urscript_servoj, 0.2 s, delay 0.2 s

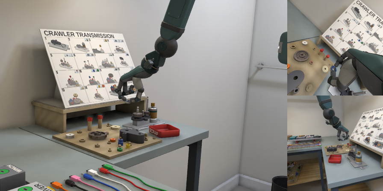R joints 3 55 107 -21 7, 626 -7 112, 4 7 -100, 99 -15 3, 8, tips 18 30 107, 18 62 108, 6 45 63. Torso joints 852. Base. Camera 125 1036 336, 39 -91 -17, -92 -40 5
servoj([0.0457, 0.9570, 1.8724, -0.3704, 0.1272])
rq_move(234)
set_thumb([0.018, 0.030, 0.107])
set_index([0.018, 0.062, 0.108])
set_middle([0.006, 0.045, 0.063])
set_torso([0.852])
set_base([0.000, 0.000, 0.0000])

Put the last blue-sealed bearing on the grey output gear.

servoj([0.1877, 1.0199, 1.8043, -0.3655, 0.1211])
rq_move(255)
set_thumb([0.018, 0.036, 0.104])
set_index([0.019, 0.055, 0.105])
set_base([0.000, 0.000, -0.0001])
